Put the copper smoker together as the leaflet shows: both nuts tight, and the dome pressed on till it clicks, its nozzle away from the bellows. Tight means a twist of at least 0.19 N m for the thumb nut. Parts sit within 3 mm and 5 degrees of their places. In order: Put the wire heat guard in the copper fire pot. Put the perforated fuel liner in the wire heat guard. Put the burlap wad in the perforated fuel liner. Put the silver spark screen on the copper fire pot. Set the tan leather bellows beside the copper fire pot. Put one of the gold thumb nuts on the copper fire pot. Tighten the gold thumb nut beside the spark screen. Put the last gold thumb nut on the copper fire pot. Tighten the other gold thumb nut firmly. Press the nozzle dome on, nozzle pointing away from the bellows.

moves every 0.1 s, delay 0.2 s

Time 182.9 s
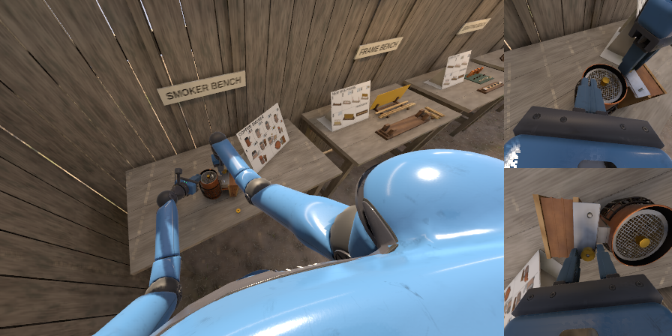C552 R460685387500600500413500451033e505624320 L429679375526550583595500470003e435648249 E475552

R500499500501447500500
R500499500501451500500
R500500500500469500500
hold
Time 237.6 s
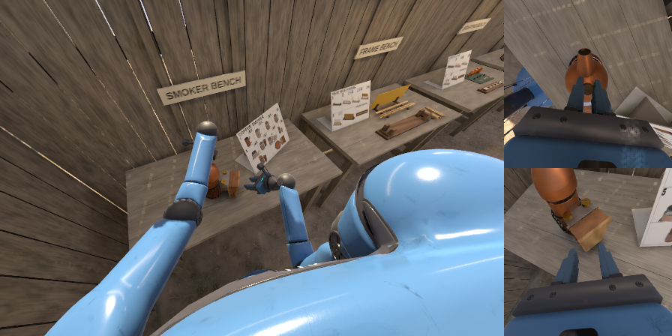C552 R493678363434564540552500585038e542654261 L441660377475597507526500597018e449613294 E475552

L498511500
L501510500
L501508500
L501504499
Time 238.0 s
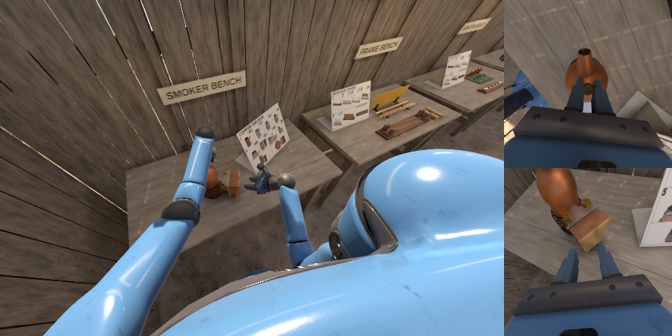C552 R493678363434564540552500585038e542654261 L439666378475597506525500597018e448613294 E475552

hold
L500500500
hold
hold
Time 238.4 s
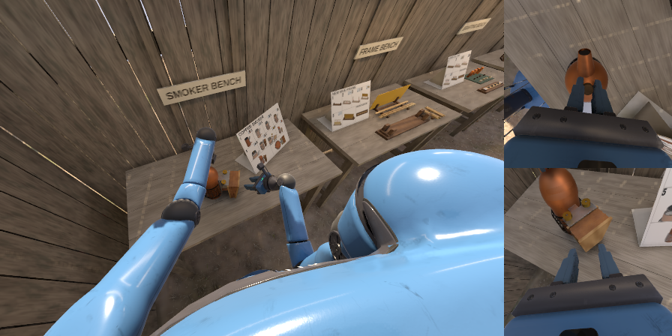C552 R493678363434564540552500585038e542654261 L439667378475597507525500597018e449613294 E475552

L500503500
L499506500
L499509500
L499512500
hold
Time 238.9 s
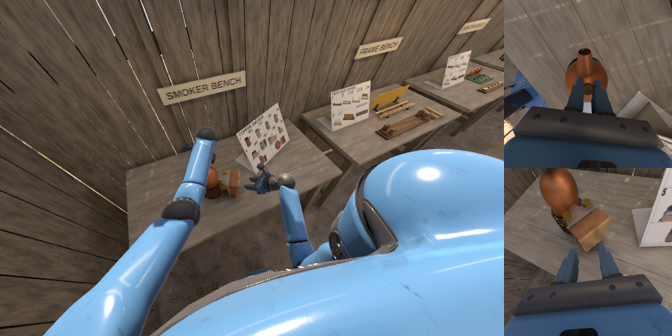C552 R493678363434564540552500585038e541654262 L439667379475597507525500597019e448612295 E475552

R499501503 L499512500
hold
hold
L499508500
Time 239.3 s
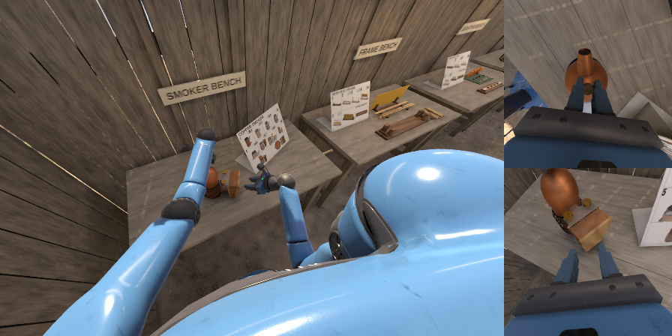C552 R493677364434564540552500585038e541654263 L438667379475596507525499597018e448612296 E475552

L500504500
L500500500
L500497500500500500500
L500496499
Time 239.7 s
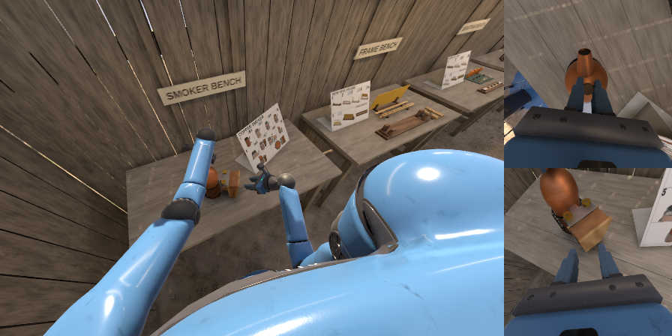C552 R493678363434564540552500585038e542654262 L439667378475597507525499597018e448613294 E475552

hold
hold
hold
L500498500500500500515
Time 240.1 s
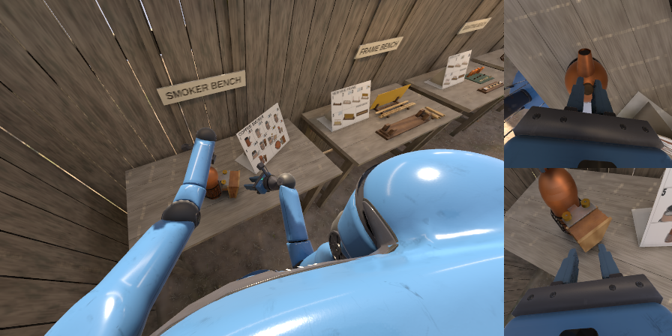C553 R493678363434564540552500585038e542654261 L439667378475597507525499597018e448614293 E475552

L500499500
hold
hold
hold
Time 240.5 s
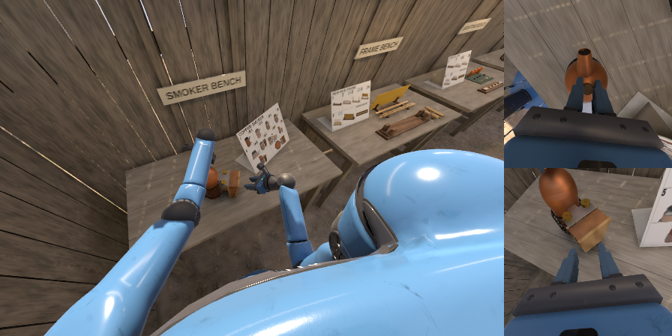C552 R493678363434564540552500585038e542654261 L439667378475597507525499597033e448613294 E475552

hold
hold
hold
hold
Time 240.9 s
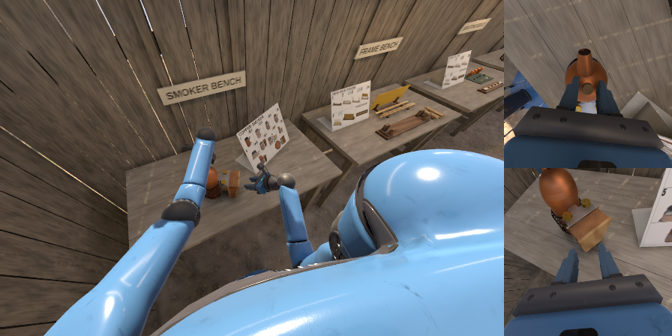C552 R493678363434564540552500585038e542654261 L439667378475597507525499597033e448613294 E475552

hold
L500494500
L500487500
L499481499
L496478498501501501526
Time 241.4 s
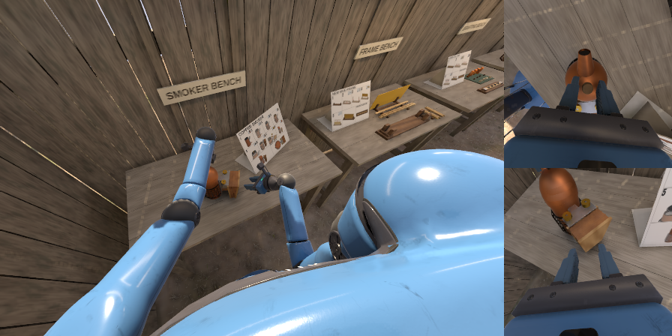C552 R493678363434564540552500585038e542654261 L439664378475597507525499597033e448613294 E475552

L487480493503505505500
L475487487506509509500
L462496481509512514500
L452504476510515518500
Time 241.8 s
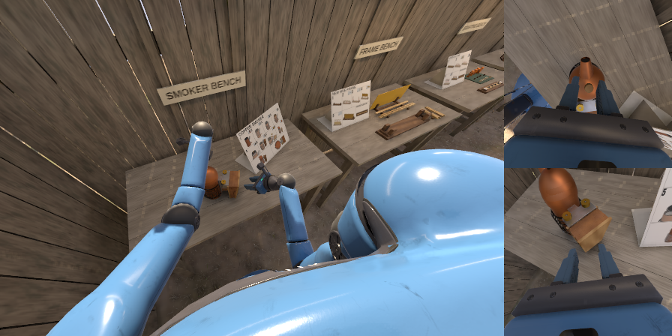C553 R493678363434564540552500585038e541654261 L433656375469594514532496595043e447620289 E475552

L449510473510516520500
L450512473510515521500
L456511477508512520500
L465508482506509517500
